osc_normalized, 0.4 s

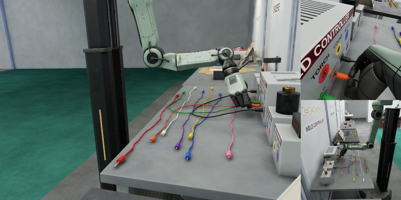R 586 -101 34, 44 7 -90, -14 -98 -14, 0, tips 22 44 129, 25 64 131, 8 53 79, -14 50 71. Base. Camera 410 -1217 364, -23 94 -25, 97 23 -5

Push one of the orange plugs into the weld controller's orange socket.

[0.060, -0.002, -0.002, 0.000, 0.007, -0.002, 1.00, 0.002, 0.006, -0.001, 0.001, -0.004, -0.006, 0.000, 0.006, -0.007, 0.000, 0.000, -0.007, 0.000, 0.000, 0.000]
